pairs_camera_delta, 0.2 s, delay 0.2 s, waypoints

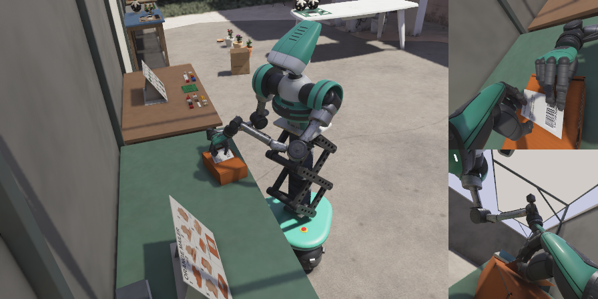R 15 -8 1936, 39 77 -50, 9 -57 -82, 0, tips 15 41 124, 23 53 125, 6 52 125, -10 43 56, -22 42 51. L -19 17 1873, 9 85 52, 96 7 -28, 33, tips 15 -23 124, 21 -71 126, 4 -71 125, -12 -72 122, -27 -74 109. Base. Camera 1122, -8 -85 -53

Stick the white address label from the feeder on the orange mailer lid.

R: position x=-1 y=+6 z=+11 rotation rx=-1.0 ry=+0.3 rz=-0.3 grip=+1 thumb thumb_x=+0 thumb_y=+6 thumb_z=-2 index index_x=+0 index_y=-2 index_z=-1 middle middle_x=-1 middle_y=-3 middle_z=-1 ring ring_x=+0 ring_y=+0 ring_z=+0 little little_x=+1 little_y=-1 little_z=+1 | L: position x=-6 y=+4 z=+31 rotation rx=+0.0 ry=-0.1 rz=+0.2 grip=+1 thumb thumb_x=+0 thumb_y=+0 thumb_z=+0 index index_x=+1 index_y=-1 index_z=-1 middle middle_x=+0 middle_y=+1 middle_z=+0 little little_x=+0 little_y=+0 little_z=+0 | base forward=+0 left=+0 turn_left=-0.1
